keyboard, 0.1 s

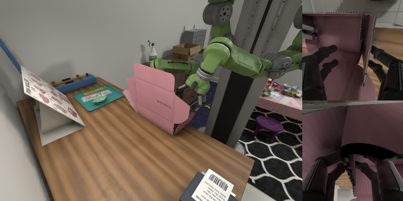R -32 487 703, -28 91 -30, 71 -2 -70, 0, tips 19 -4 141, 18 9 142, -18 7 144, -18 -7 144. L 159 351 525, -27 95 17, 68 31 -67, 66, tips 19 42 147, 18 -41 147, -18 -41 147, -18 42 147. Base. Camera 1287, 0 54 84, 100 1 0

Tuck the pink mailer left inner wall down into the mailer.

L> a7 f3 w7 i2 j2 z3 thumb 0 1 0 index 0 -2 0 middle 0 -1 0 ring 0 1 0
